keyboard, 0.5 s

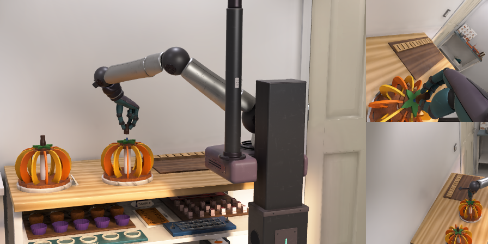R -224 416 2378, 0 100 0, 77 0 64, 9, tips 15 33 124, 24 57 125, 6 57 125, -10 42 56, -22 41 51. Base. Camera 637, 0 17 99, 100 0 0

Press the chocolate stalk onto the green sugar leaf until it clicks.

> f15 w1 i1 l2 x9
